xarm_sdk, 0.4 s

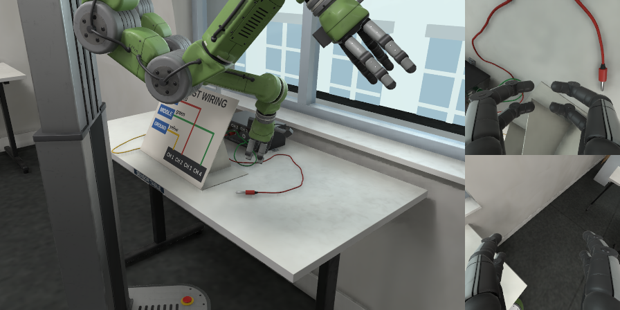R 538 -391 462, 65 -28 -71, -22 -96 18, 126, tips 18 -74 147, 18 74 147, -18 74 147, -18 -74 147. L 393 144 85, -9 33 -94, -41 -87 -26, 23, tips 19 19 130, 18 -20 130, -18 -19 131, -18 19 130. Base. Camera 221 -1075 609, 7 92 -39, 100 -8 0
right.set_servo_cartesian([538.1, -391.4, 461.6, 166.0, -43.2, -3.2])
right.set_gripper_position(850)
right.move_thumb(18.4, -73.9, 146.7)
right.move_index(18.4, 73.7, 146.7)
right.move_middle(-18.4, 73.7, 146.7)
right.move_ring(-18.4, -73.7, 146.7)
left.set_servo_cartesian([393.3, 143.7, 85.3, -164.4, 12.1, -21.9])
left.set_gripper_position(155)
left.move_thumb(18.5, 19.3, 130.5)
left.move_index(18.4, -19.7, 130.4)
left.move_middle(-18.4, -19.5, 130.6)
left.move_ring(-18.4, 19.3, 130.4)
base.move(0.0, 0.0, 0.0)

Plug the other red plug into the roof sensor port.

right.set_servo_cartesian([538.1, -391.3, 461.7, 166.0, -43.2, -3.1])
right.move_ring(-18.4, -73.6, 146.7)
left.set_servo_cartesian([389.4, 60.8, 51.8, -176.5, 1.1, -9.6])
left.set_gripper_position(154)
left.move_thumb(18.7, 19.9, 130.7)
left.move_index(18.4, -19.6, 130.5)
left.move_middle(-18.4, -19.8, 130.7)
left.move_ring(-18.4, 19.4, 130.3)
base.move(0.1, 0.0, 0.0)
